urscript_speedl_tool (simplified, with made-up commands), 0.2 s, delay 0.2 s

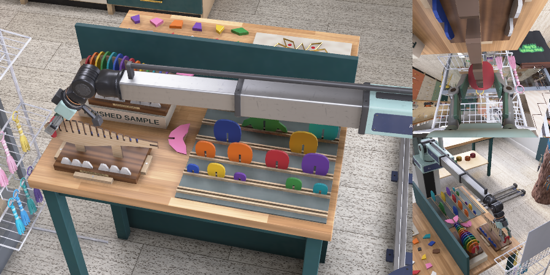R -495 1266 1357, -58 80 15, -25 -1 -97, 52. Base. Camera 1384, -3 70 71, 100 4 0

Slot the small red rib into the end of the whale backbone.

speedl(in_tool([-0.006, -0.001, -0.005, 0.00, -0.02, 0.00]), a=5)
rq_move(141)
set_base([0.000, 0.000, 0.00])
